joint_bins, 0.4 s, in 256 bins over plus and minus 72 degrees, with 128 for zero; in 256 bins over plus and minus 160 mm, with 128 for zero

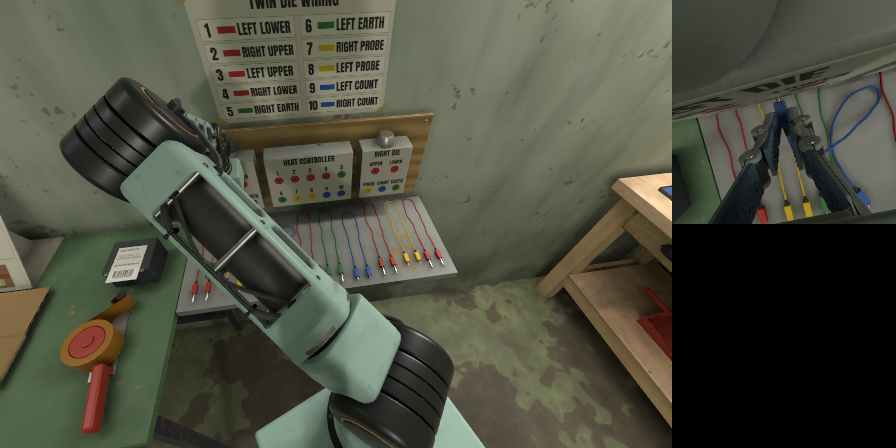R joints -30 53 -38 85 37 39 2, 669 38 140, 27 -8 -96, -35 -93 -2, 12. Torso joints 414. Camera -14 96 748, 58 -34 -74, -50 -87 0

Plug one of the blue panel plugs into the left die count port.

128 127 128 129 128 128 128 0 128
